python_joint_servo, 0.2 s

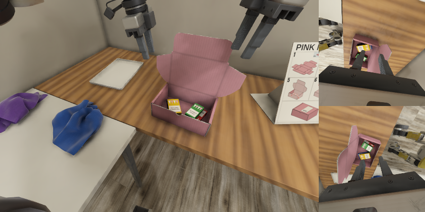R joints 128 23 -112 75 -49 90 -62, 481 -95 303, -2 13 -99, -94 -33 -2, 40. L joints 116 30 -110 67 -59 83 -63, 557 169 237, 6 -21 -98, 99 -10 8, 40. Torso joints 335. Base. Head 14 45. Camera 119 20 431, 68 17 -71, 24 -97 0
right.servo_j([2.241, 0.393, -1.961, 1.309, -0.856, 1.563, -1.086])
right.gripper.move(0.040)
left.servo_j([2.018, 0.521, -1.922, 1.163, -1.034, 1.454, -1.097])
left.gripper.move(0.040)
torso.move(0.335)
base.move(0.000, 0.000, 0.000)
head.move(0.245, 0.786)

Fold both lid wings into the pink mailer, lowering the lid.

right.servo_j([2.218, 0.369, -1.995, 1.189, -0.858, 1.567, -1.009])
left.servo_j([1.936, 0.345, -1.903, 0.832, -1.033, 1.525, -1.341])
